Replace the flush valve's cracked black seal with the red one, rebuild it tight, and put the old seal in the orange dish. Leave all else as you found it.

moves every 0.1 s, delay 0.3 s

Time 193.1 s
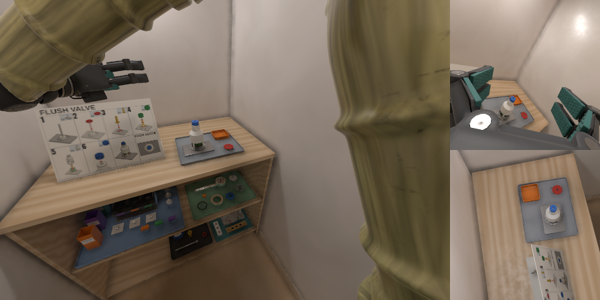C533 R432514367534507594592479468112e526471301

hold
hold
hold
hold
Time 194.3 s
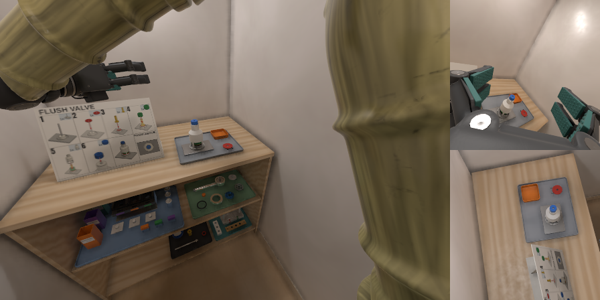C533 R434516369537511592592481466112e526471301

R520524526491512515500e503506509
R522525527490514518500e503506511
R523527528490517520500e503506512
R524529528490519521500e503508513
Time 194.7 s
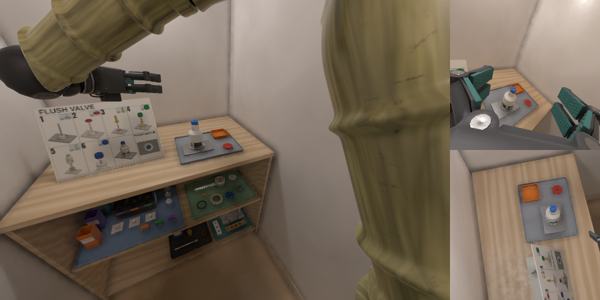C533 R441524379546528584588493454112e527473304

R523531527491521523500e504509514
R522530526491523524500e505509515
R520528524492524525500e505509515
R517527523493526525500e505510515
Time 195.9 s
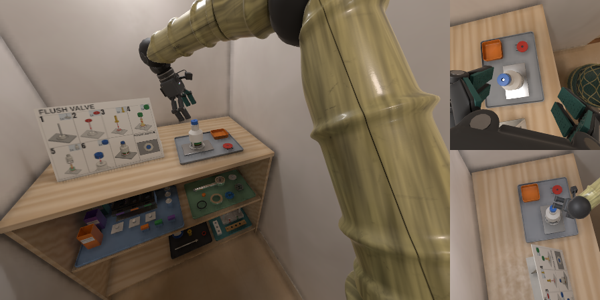C533 R461555411530595513486518403112e531485322

R501500518498517513500e504506508
R500499515499515511500e504505506
R500499512499512508500e503504505
R500498509499509506500e502503503
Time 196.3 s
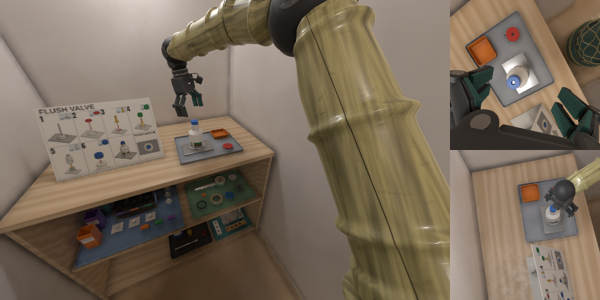C533 R462556420510599502453507412112e533488326

R500499505500505504500e502501502
R500499502500502502500e501500500
hold
hold
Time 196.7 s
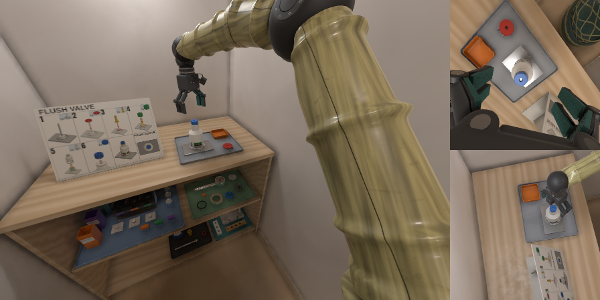C533 R462556424500600500441500419112e534489328

hold
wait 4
R501509502500500500460e506505507
R501519504500500500460e511511513
R501526505500500500460e509511512
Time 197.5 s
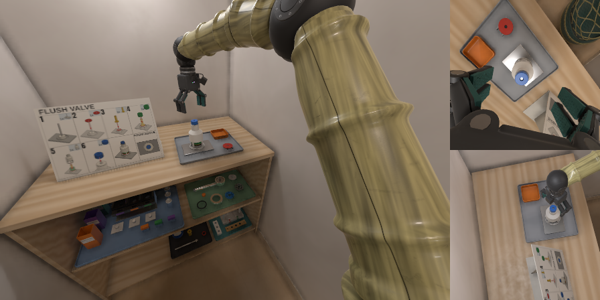C533 R462555424500600500441500419112e534489328

R500526503500500500460
R499521500500500500472
R500517500
R501510500
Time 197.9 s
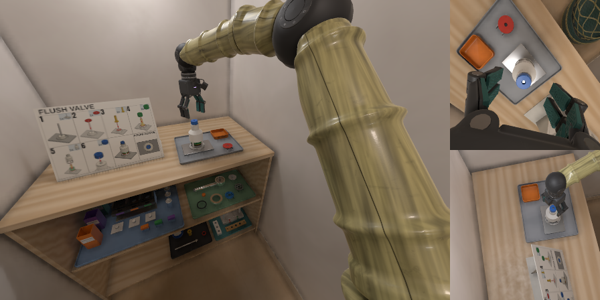C533 R462564425500600500441500419065e537493332

R500503500
hold
hold
R500500500500500500475
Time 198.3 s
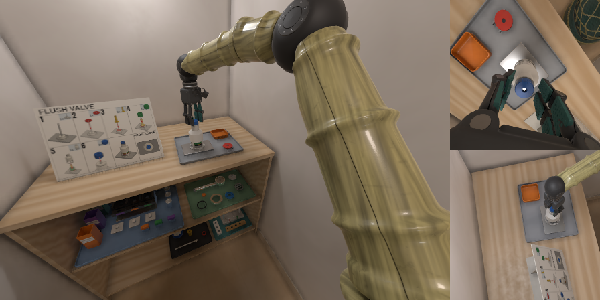C533 R462570426500600500441500419049e537494333

hold
hold
hold
R499500499500496500500
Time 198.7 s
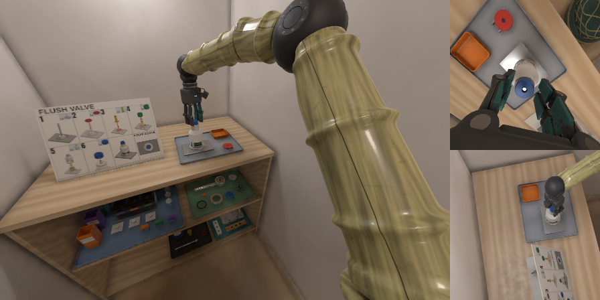C533 R462570426500600500441500419044e537494333

R499500500500477500500
R499501500500457500500
R499501499500447500490e525518519
R499502499500445500500
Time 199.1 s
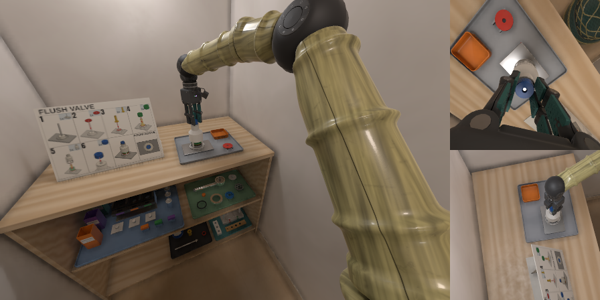C533 R462570426500600500446500416031e538495334

R499502499499444500500
R498502499499444500500
R499502498499445500500
R499502498499445500500
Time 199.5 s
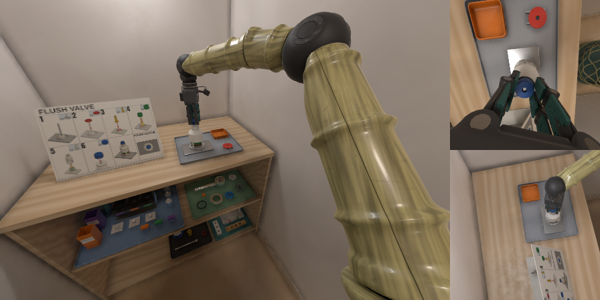C533 R462570426500600501509501400031e545500339

R499502498499445500500
R499502498499445500500
R499502498499444500500
R499502498499445500500
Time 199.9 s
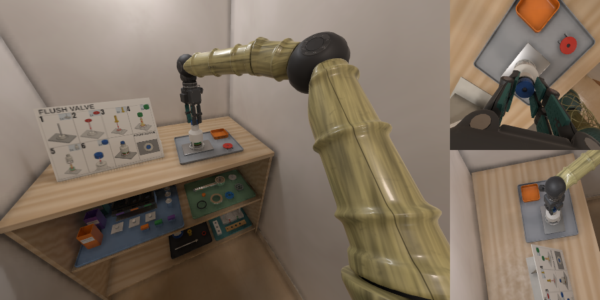C533 R462569426500600501585500447031e552508346

R500503498499449499500e504509506
R500503498499452499500
R500503498499451499500
R500503498499448499500
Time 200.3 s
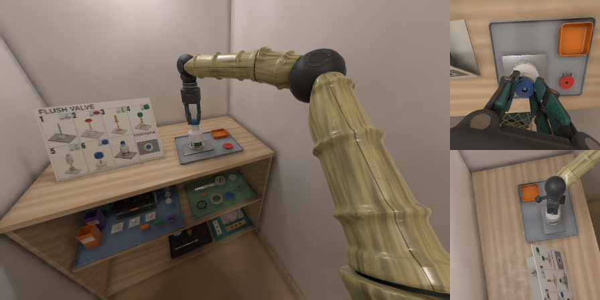C533 R462569426499600501597500524031e555514349

R500503498499446499500
R500503498499445499500
R500503498499445499500
R500503498499446499500
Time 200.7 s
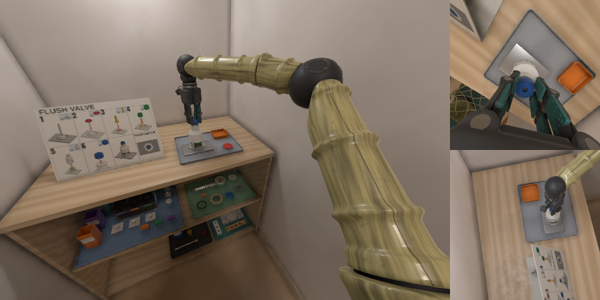C533 R462570426500600501556500583031e557519352

R500503499499447499500
R500503499499448499500
R500503499499448499500
R500503499499447499500
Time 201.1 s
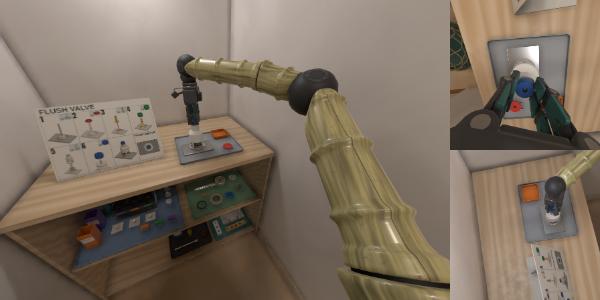C533 R462570426500600500479500598031e558525355

R500503499499447499500
R500504499499447499500
R500504500499447499500
R500504500499448499500
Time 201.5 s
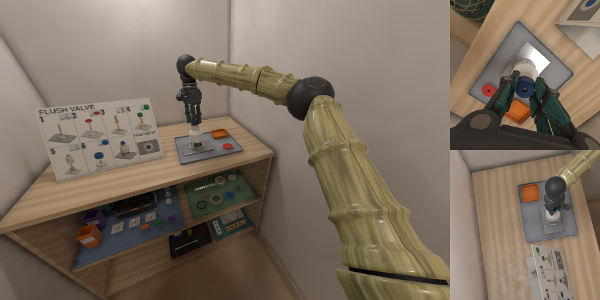C533 R462570426500600500417500555031e559529357

R500504500500448499500
R499504500500448499500
R499504500500451499500
R499504499500468499500
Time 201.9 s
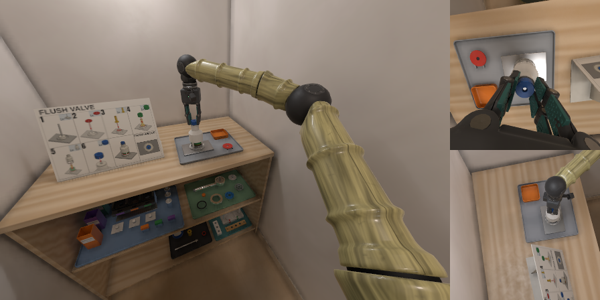C533 R462570426499600500402499481031e560533359

hold
hold
hold
R499503500500500499512
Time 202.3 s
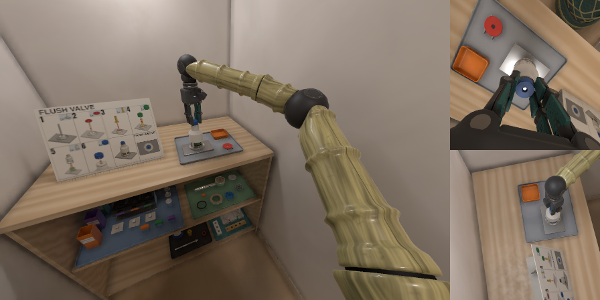C533 R462570426499600500427499432031e560536360

R499503500500501499500
R499502500500504499500
R500498500500509499500
R500497500500525500500
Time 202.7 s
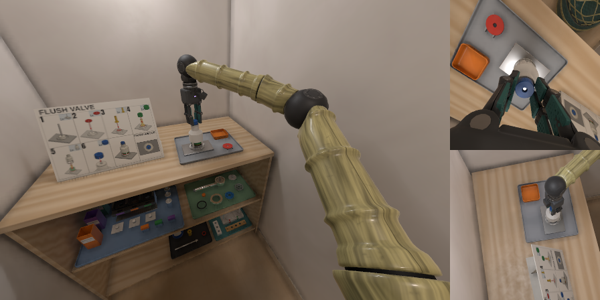C533 R462570426500600500427500432043e560536360

R500499500501543500500
R500499500501552500500
R500499500500553500500
R500500500500552501500
